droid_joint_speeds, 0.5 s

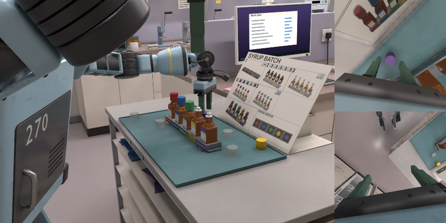R joints 126 18 -73 84 -69 115 -106, 425 -75 400, 0 0 -100, 0 100 0, 110. L joints 63 67 -41 65 -108 93 -38, 454 626 55, 1 0 -100, -49 -87 -1, 50. Torso joints 494. Base. Camera 425 -631 457, -10 95 -31, 100 9 -5

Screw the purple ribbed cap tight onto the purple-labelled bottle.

[0.00, 0.00, 0.00, 0.00, 0.00, 0.00, 0.00, 0.00, -0.06, -0.03, -0.02, -0.05, 0.00, -0.09, -0.02, 0.54, 0.000, 0.000, 0.000, 0.000]
